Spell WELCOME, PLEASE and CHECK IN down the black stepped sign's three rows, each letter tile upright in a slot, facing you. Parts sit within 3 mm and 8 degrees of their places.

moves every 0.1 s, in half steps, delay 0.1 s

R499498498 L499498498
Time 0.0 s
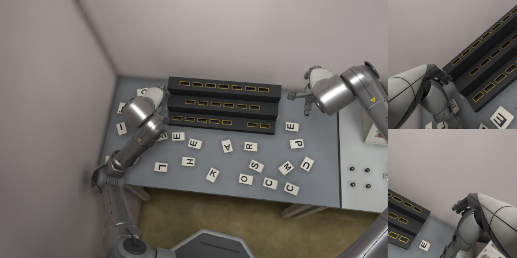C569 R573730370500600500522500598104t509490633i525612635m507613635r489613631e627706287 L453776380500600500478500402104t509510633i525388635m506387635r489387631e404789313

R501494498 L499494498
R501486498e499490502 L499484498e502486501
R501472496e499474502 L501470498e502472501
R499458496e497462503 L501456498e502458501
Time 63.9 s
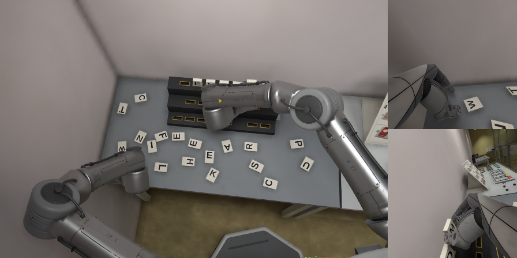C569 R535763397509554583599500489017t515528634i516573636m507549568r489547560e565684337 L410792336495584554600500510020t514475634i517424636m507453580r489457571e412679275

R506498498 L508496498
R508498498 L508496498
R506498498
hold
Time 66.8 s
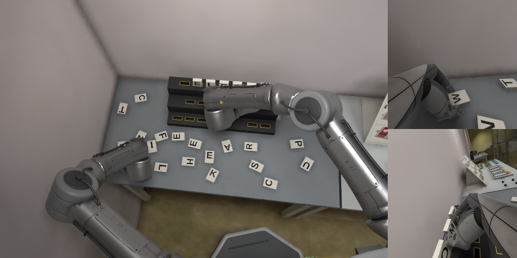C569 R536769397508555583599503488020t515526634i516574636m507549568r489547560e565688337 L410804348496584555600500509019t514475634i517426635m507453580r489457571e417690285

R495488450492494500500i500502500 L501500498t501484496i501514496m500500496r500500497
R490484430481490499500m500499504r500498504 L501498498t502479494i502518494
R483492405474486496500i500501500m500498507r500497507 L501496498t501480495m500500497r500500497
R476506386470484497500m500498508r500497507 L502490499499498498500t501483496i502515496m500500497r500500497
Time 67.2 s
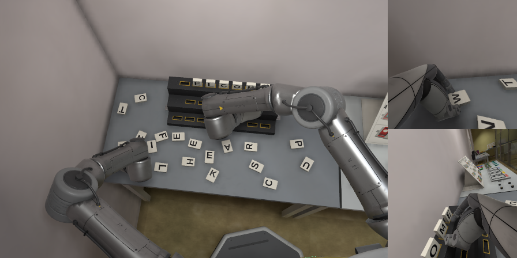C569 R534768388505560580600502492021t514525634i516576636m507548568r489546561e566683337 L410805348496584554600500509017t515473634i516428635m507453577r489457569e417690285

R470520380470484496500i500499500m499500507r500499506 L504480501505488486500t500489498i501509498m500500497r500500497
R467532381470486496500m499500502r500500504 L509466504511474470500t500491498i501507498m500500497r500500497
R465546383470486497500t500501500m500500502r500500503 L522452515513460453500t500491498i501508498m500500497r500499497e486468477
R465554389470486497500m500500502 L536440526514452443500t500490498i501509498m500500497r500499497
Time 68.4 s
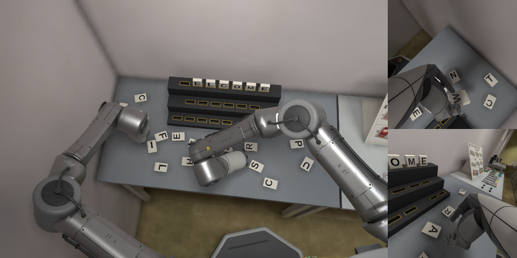C569 R517792340492593535597500523020t515526634i516576636m507547580r489544571e558694334 L439775371512564576519424562016t515473634i517428635m507452568r489454561e413683279

L591450571503448431500t501480495e518542530
R502498499 L587458570503448431500t501481495e518546530
L579466566501448432500t501481495
L574474561499448432500t501481495
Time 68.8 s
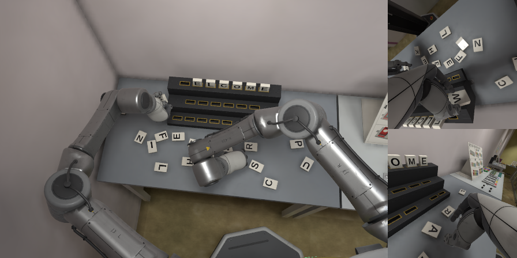C569 R517792340492593535597500523020t515526634i516576636m507547580r489544571e558694333 L457765386512558581460428557016t515472634i517428635m507452568r489454561e417690285

L565480557498450430500t501480495
L556488549498452430500t501480495
L542498541497454433500t501480495
L529506532496460439500t501481495
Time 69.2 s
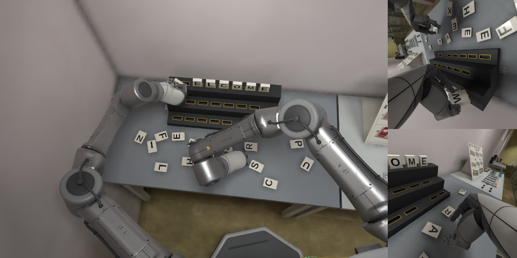C569 R517792340492593535597500523020t515526634i516576636m507547580r489544571e558694333 L470761399509556583415462535016t515472634i517428635m507452568r489454561e420703288

L520510522497468449500t501481495
L512510513501476463500t501480495
L505506505501486479500t501480495
Lt501480495
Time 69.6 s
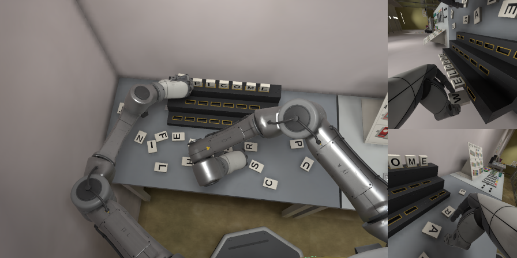C569 R517792340492593535597500523020t515526634i516576636m507547580r489544571e558694333 L473763404509555583401497513016t515472634i517428635m507452568r489454561e422717286

Lt501484495i502516495r500500499
Lt500490497i501510497
R502502501t500499500i500500499 L503498497502498499500t500492498i500508498
R498512517t499496500i500504500 L503504497505498495500t500491498
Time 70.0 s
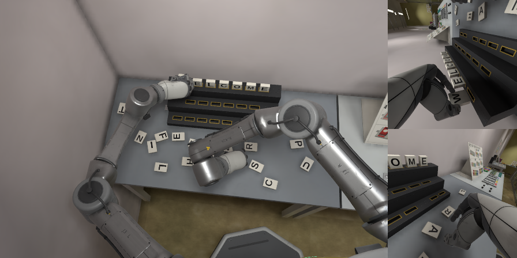C569 R517792340492593535597500523020t515526634i516576636m507547580r489544571e558694333 L474764404509555583401500511017t515473634i517428635m507452568r489454560e422719285

R496526530 L503508495506498490500t500491498
R495532535i500503500 L503512495t500490498i501509498
R495534528 L503508497501498498500t500491498i501508498
R497532521 L503506497t500491498
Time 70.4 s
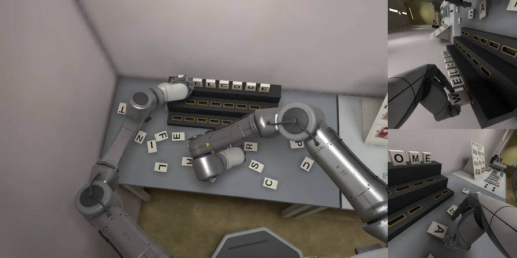C569 R516797345492593535597500522025t514522634i516580636m507547580r489544571e558698333 L474765404511552585401504510017t515473634i516428635m507452568r489454560e422724283

R500528515 L503506497t500491498
R500524506 L504504499498500501500t499491498i501509498
R501518502 L502504499494500502500t499491498
R502510499 L502502499t499491498
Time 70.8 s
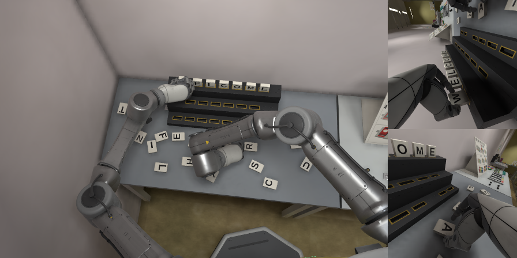C569 R515803349492593535597500522025t514522634i516579635m507547580r489544571e557703332 L474767404510553584401505509017t515473634i516428635m507452568r489454560e423725283

Lt499491498
Lt499491498
Lt499491498
Rt500503500i500498500 Lt499493499i501507499
R501500498t501506500i500495500 L503504497t500498500i501502500
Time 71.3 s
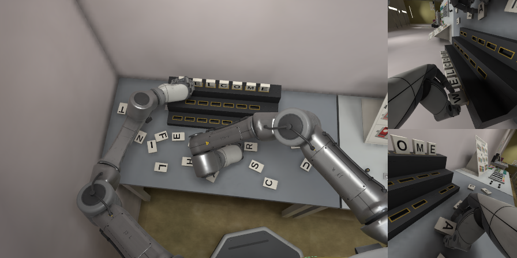C569 R515805349492593535597500523025t514522634i516579635m507547580r489544571e557704332 L474768404510554583401504509017t515473634i516428635m507452568r489454560e423724284

R502502499 L503510497t500501500i500499500
Rt501505500i500495500
R504504499t501505500i500495500 L501500496
R504502499i500495500 L500498485
